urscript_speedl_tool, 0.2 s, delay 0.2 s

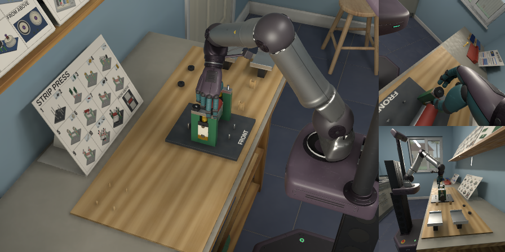R 77 1062 1290, 0 100 0, -22 0 -98, 36, tips 15 21 125, 24 72 126, 6 73 125, -10 40 66, -21 39 59. Base. Camera 1237, 0 66 75, 100 0 0

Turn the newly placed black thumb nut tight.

speedl(in_tool([0.000, 0.000, 0.000, 0.00, 0.00, 0.00]), a=5)
rq_move(200)
set_thumb([0.000, 0.016, 0.000])
set_index([0.000, -0.011, 0.000])
set_middle([0.000, -0.018, 0.000])
set_ring([0.000, 0.000, 0.000])
set_little([0.000, 0.000, 0.000])
set_base([0.000, 0.000, 0.00])
